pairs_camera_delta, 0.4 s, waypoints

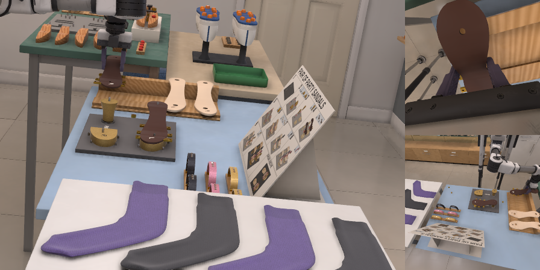R -304 -232 2245, -11 93 35, 99 11 4, 51. Base. Camera 687, 12 -93 -34

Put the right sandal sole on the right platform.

position x=+11 y=-28 z=-73 rotation rx=+0.1 ry=-0.4 rz=-0.2 grip=-13
